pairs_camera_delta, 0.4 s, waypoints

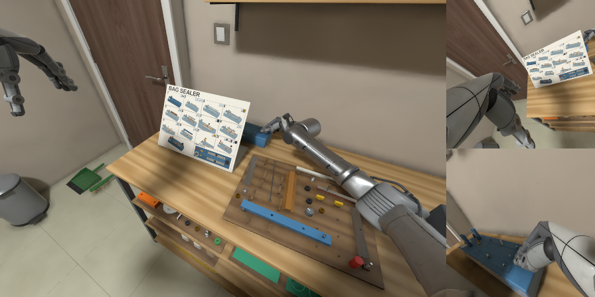R 199 -91 870, -74 31 60, 32 -62 71, 0, tips 17 44 135, 18 55 135, 7 47 72, -11 44 64. L -373 -112 371, 0 76 65, -6 64 -76, 104, tips 9 10 133, 25 -112 135, 6 -113 135, -11 -113 131. Base. Camera 569, 0 -76 -65

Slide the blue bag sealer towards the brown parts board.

R: position x=+17 y=+8 z=-5 rotation rx=+0.5 ry=-0.3 rz=-0.3 thumb thumb_x=+5 thumb_y=+36 thumb_z=-19 index index_x=+7 index_y=-35 index_z=-21 middle middle_x=+0 middle_y=+1 middle_z=-4 ring ring_x=+0 ring_y=+2 ring_z=-3 | L: position x=+1 y=+0 z=+0 rotation rx=+0.0 ry=-0.1 rz=+0.1 | base forward=+0 left=+0 turn_left=+0.0
